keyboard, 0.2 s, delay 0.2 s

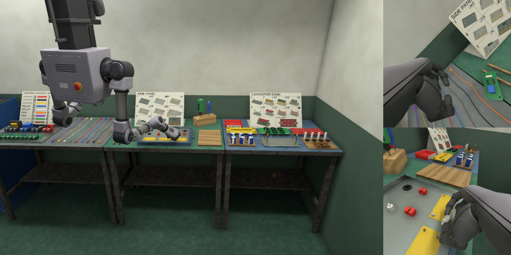R -138 775 1579, -4 88 47, 100 5 -1, 7, tips 15 29 108, 22 58 110, 5 44 68, -12 41 60, -28 39 54. L -728 593 1798, -1 100 0, -32 0 -95, 9, tips 15 -29 108, 22 -63 110, 5 -44 74, -11 -40 66, -27 -38 60. Base. Camera 1599, 0 40 92, 100 1 0

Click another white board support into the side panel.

R> d45 r13 w2 k1 q1 x7 L> x1
